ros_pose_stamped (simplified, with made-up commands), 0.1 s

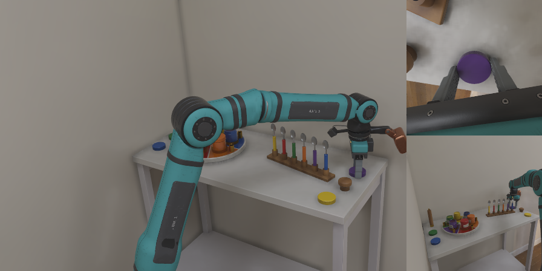R 289 -731 874, 0 0 -100, 96 -28 0, 53. Base. Camera -1040 -204 1690, 91 -2 -42, -7 -99 -11
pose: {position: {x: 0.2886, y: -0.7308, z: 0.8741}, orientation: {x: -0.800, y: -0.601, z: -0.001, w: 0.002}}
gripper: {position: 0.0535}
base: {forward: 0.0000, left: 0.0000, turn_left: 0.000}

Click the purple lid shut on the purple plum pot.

pose: {position: {x: 0.2888, y: -0.7304, z: 0.8736}, orientation: {x: -0.800, y: -0.600, z: -0.001, w: 0.001}}
gripper: {position: 0.0419}
